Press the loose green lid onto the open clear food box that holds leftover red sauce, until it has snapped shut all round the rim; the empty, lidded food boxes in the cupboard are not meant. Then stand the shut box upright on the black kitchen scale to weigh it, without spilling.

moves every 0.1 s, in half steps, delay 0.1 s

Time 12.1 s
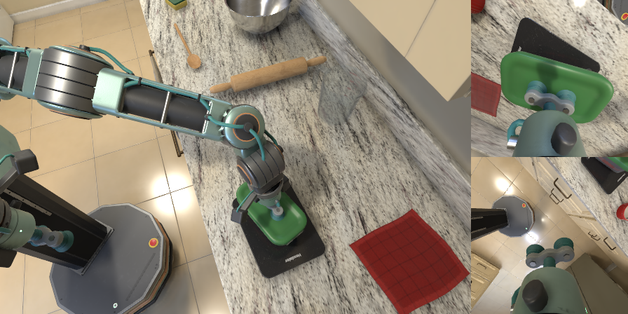C559 R417610279509599508597493477040e357535232 L510660308514599493441514579000e433577330

L525518467
L515520482
L507518493
L502510498
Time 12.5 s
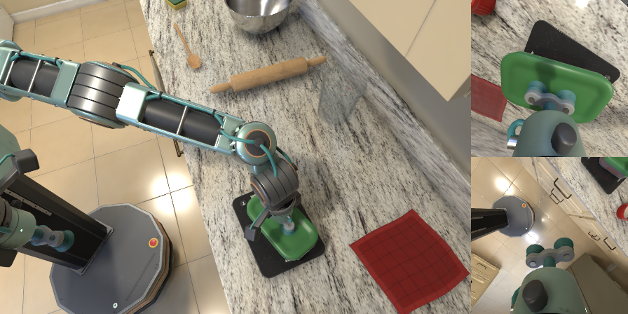C559 R417610279509599508597493477040e357535232 L515664302515599493441514579000e438588333

hold
hold
L500500500
L500504498
L500508498
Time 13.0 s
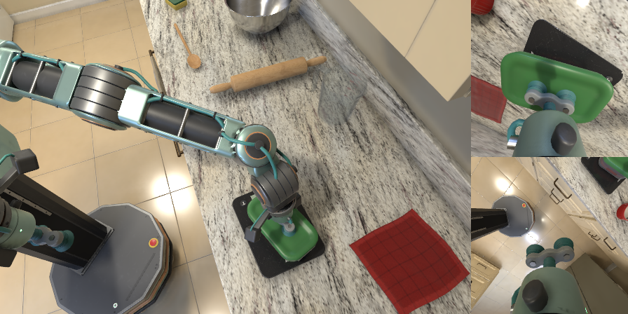C559 R417610279509599508597493477040e357535232 L515666302515599493441515579000e438590334

L500510500
L500510500
L500510500
L500498502
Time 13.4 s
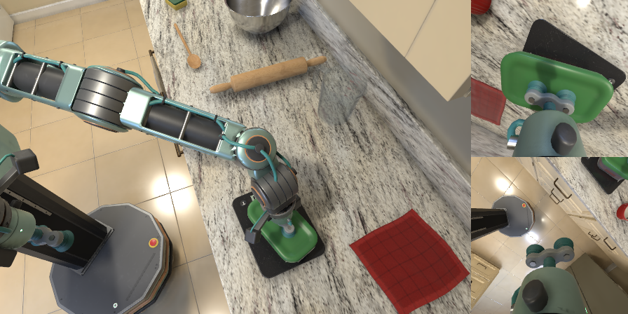C559 R417610279509599508597493477040e357535232 L515667302515599492441515579000e438591334

hold
hold
hold
hold
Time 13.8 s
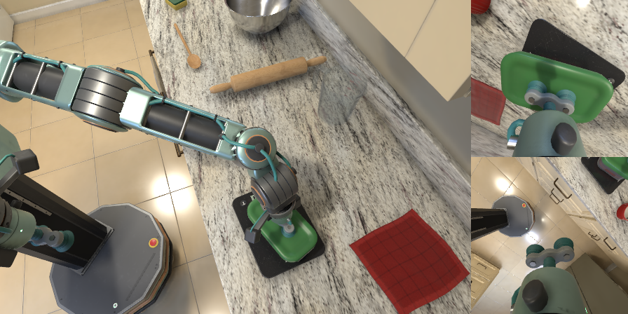C559 R417610279509599508597493477040e357535232 L515667302515599493441515579000e438591333

hold
L500500498500500500530
hold
L502500500
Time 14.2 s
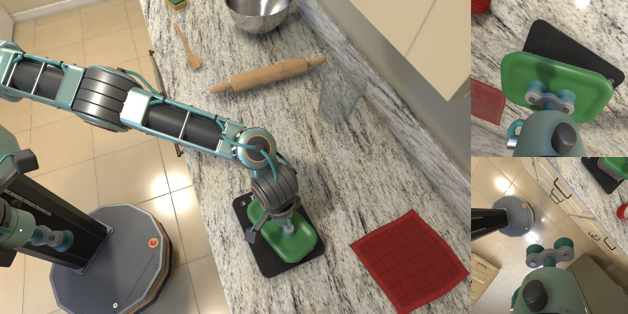C559 R417610279509599508597493477040e357535232 L514667302514599493441514579000e438591334

hold
hold
hold
hold
